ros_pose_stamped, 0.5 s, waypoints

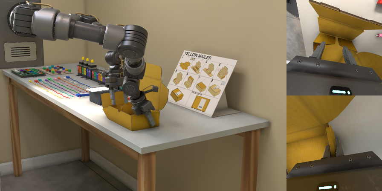R 579 -183 23, 49 8 -87, 16 -99 0, 10. L 506 19 78, 5 -18 -98, 98 20 1, 57. Base. Camera -183 -1917 595, 37 90 -23, 92 -38 1
right_pose: {position: {x: 0.5792, y: -0.1830, z: 0.0230}, orientation: {x: -0.964, y: -0.079, z: -0.254, w: 0.020}}
right_gripper: {position: 0.0103}
left_pose: {position: {x: 0.5058, y: 0.0195, z: 0.0782}, orientation: {x: 0.629, y: 0.772, z: -0.055, w: 0.076}}
left_gripper: {position: 0.0574}
base: {forward: 0.0000, left: 0.0000, turn_left: 0.000}

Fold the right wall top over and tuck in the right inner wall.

right_pose: {position: {x: 0.5845, y: -0.1842, z: 0.0134}, orientation: {x: -0.953, y: -0.081, z: -0.291, w: 0.010}}
right_gripper: {position: 0.0143}
left_pose: {position: {x: 0.5066, y: 0.0190, z: 0.0681}, orientation: {x: 0.630, y: 0.771, z: -0.051, w: 0.073}}
left_gripper: {position: 0.0534}
